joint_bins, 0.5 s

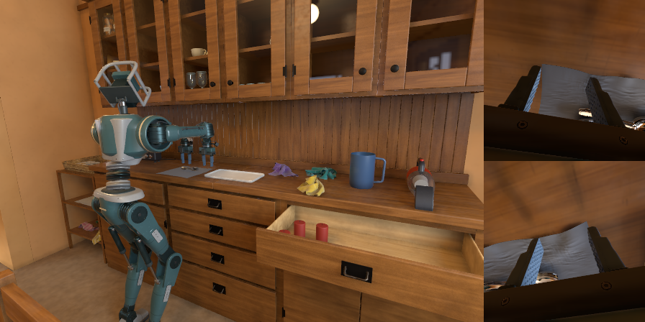R joints 89 10 -101 56 -84 80 45, 579 -62 219, 0 0 -100, 1 -100 0, 58. L joints 84 24 -91 67 86 -85 -136, 569 144 219, 0 0 -100, 0 -100 0, 58. Torso joints 437. Base. Camera -770 -1289 599, 80 56 -20, 57 -82 -3

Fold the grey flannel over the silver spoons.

124 126 126 126 126 124 128 134 123 127 127 129 125 132 130 135 128 128 128 128
